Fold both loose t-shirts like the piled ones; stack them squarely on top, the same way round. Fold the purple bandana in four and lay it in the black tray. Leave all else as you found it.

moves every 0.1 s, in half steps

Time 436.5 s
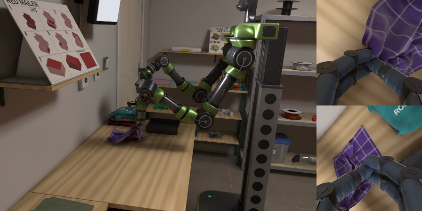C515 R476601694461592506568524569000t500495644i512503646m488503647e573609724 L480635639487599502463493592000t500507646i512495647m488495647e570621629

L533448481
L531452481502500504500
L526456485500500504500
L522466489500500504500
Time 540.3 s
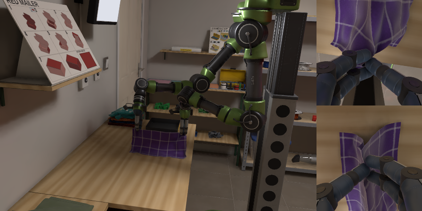C515 R480639631500600500508500600000t500492645i512504646m488503646e566580667 L543639623500600500508500600000t500504645i512494647m488499645e615599564

R486454486500504500500 L487456480
R484458482500504500500 L485458480500504500500
R483460480500504500500 L483460476
R483462478500506500500 L483460474500504500500
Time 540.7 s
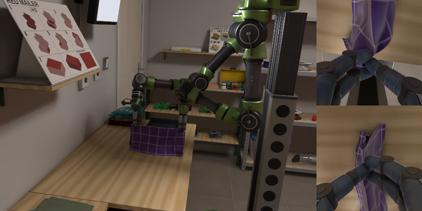C515 R477633629500600500510500599000t500492645i512504646m488503646e563577665 L540633620500600500510500600000t500504645i512494647m488499645e613599566

R483464476 L481464469
R481464473500506500500 L481466469500504500500
R483468474 L481470471500504500500
R483472476500504502500 L485474474
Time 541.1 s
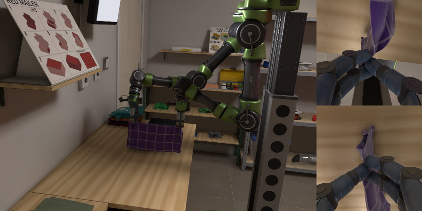C515 R474627624500600500513500599000t500493645i512504646m488503646e560574663 L537627615500600500512500599000t500504645i512494647m488499645e611599567

R487478480500504502500 L489480478498504500500
R490484486 L490484484
L494490490
hold
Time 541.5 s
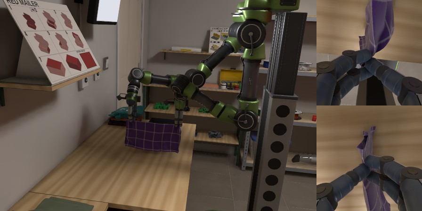C515 R472625622500600500515500599000t500493645i512504646m488503646e558572662 L535625612500600500513500599000t500503645i512494647m488499645e609600569

hold
R502498500
hold
hold
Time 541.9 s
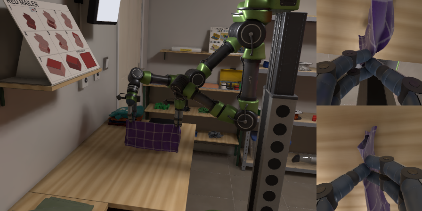C515 R471624621500600500515500599000t500493645i512504646m488503646e558572661 L535624612500600500513500599000t500503645i512494647m488499645e609600569

hold
hold
hold
hold
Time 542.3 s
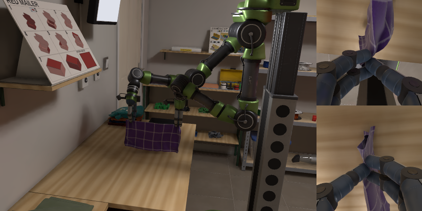C515 R471624621500600500515500599000t500493645i512504646m488503646e558572661 L534624612500600500513500599000t500503645i512494647m488499645e609600569

hold
hold
hold
hold
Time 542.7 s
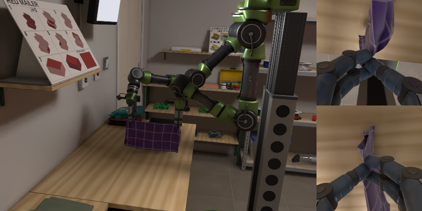C515 R471624621500600500515500599000t500493645i512504646m488503646e558572661 L534624612500600500513500599000t500503645i512494647m488499645e609600569

hold
hold
hold
R504500506 L504502506
R504504510498502500500 L504504510
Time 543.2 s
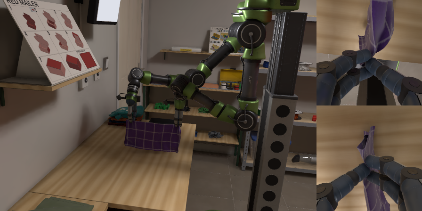C515 R472625622500600500515500599000t500493645i512504646m488503646e558572661 L535625612500600500513500599000t500503645i512494647m488499645e609600569

R506508518 L506510518
R507512526496502500500 L507516524498500502500
R507516534496500500500 L509520534496500502500
R509518540494500500500 L509522540
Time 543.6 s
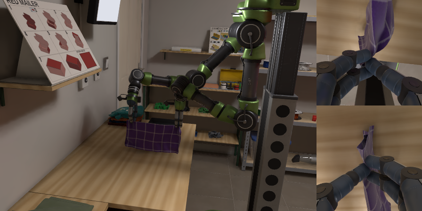C515 R472627626500600498516502599000t500493645i512504646m488503646e559573664 L535627616500600498513502599000t500503645i512494647m488499645e609600568

R509520542494500500500 L509522542494500502500
R511520544492500502500 L509522544494500502500
R509518546492500502500 L509520546492500502500
R511518546492500502500 L509518546
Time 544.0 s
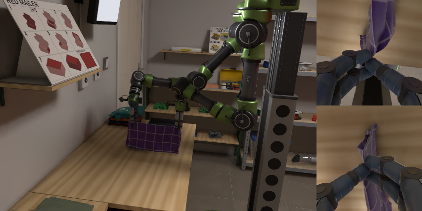C515 R473630632499600494516506599000t500493645i512504646m488503646e562576668 L536631623499600494513506599000t500503645i512494647m488499645e607600568

R509518548492500502500 L509518548492500502500
R509518546492500502500 L509518546492500502500
R509520546492500502500 L511520546492500502500
R511522544492500500500 L511522544494500502500
